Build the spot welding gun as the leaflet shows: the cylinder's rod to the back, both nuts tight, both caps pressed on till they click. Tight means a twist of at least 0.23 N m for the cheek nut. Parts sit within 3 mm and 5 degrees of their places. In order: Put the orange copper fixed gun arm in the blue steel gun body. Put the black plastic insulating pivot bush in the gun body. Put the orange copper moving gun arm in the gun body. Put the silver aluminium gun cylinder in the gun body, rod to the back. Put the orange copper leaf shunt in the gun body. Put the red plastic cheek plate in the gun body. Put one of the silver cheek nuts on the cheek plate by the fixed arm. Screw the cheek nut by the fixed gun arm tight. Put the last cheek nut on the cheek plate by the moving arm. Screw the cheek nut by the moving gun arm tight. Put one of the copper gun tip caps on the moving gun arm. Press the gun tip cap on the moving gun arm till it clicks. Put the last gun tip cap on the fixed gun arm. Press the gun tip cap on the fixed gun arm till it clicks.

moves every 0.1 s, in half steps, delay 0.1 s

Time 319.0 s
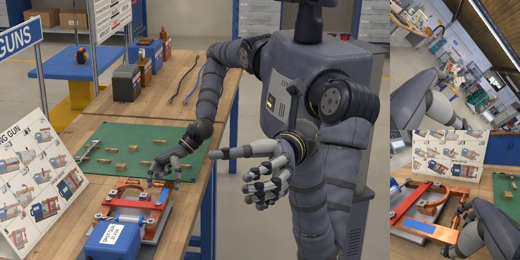C524 R472703610489578439401500517051t515502625i516590626m507545563r490543557l478541551e519624700 L514588424409496459459511591096t515512623i521394624m504394625r487393622l472396602e566671479

Rm500500506r500499504l500499503
Rt500501500m500500505r500501503l500500503
R500492500r500500502l500500502
R500482500
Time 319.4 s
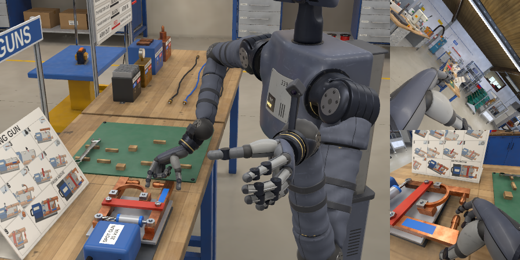C524 R472703610489578439401500517058t515497625i515596626m507543573r490542563l478540557e519623700 L514588424409496459459511591096t515512623i521394624m504394625r487393622l472396602e566671479

R498468500
R494456499r500500502l501500501
R481446496
R466440496r500499501
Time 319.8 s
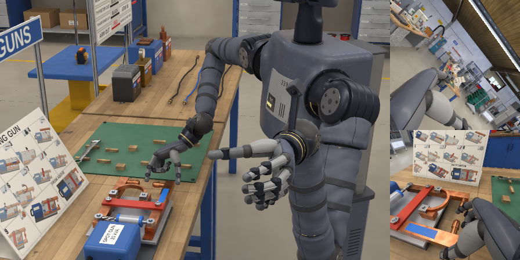C524 R472697610489579439401500517058t515497625i515596626m507543574r490541565l478540558e518618701 L514588424409496459459511591096t515512623i521394624m504394625r487393622l472396602e566671479

R453436493r500499501l500499501
R444432491
R440432492
R441434494
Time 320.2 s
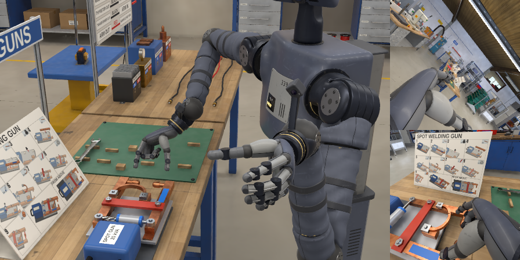C524 R461681608489579439401500517058t515497625i515596626m507543574r490540566l478539560e515609701 L514588424409496459459511591096t515512623i521394624m504394625r487393622l472396602e566671479

R443436493
R447442494
R460456495
R472472496
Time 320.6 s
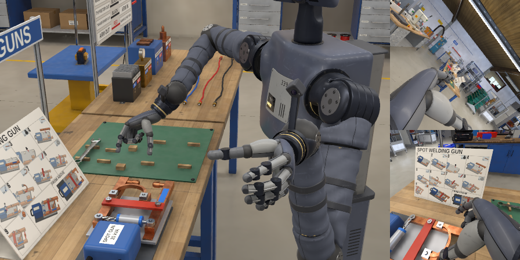C524 R449668607489579439401500517058t515497625i515596626m507543574r490540566l478539560e513608701 L514588424409496459459511591096t515512623i521394624m504394625r487393622l472396602e566671479

R487486497
hold
R500498500500500500500
R500500500
